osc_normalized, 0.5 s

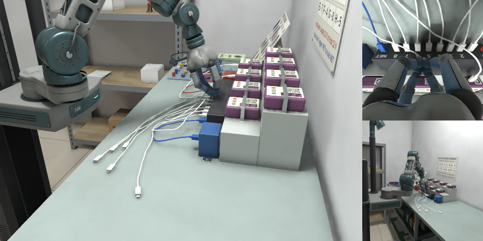R 561 204 900, 37 2 -93, 63 73 26, 0, tips 0 -9 157, 12 0 154, 0 9 159, -10 0 160. Base. Camera 743 -795 1276, -26 86 -44, 96 28 -1

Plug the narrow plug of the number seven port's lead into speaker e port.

[0.021, 0.010, -0.007, -0.019, 0.329, 0.000, 1.00, 0.000, -0.007, 0.006, 0.010, 0.000, 0.006, 0.000, 0.006, 0.003, -0.013, 0.000, 0.003, 0.000, 0.000, 0.000]
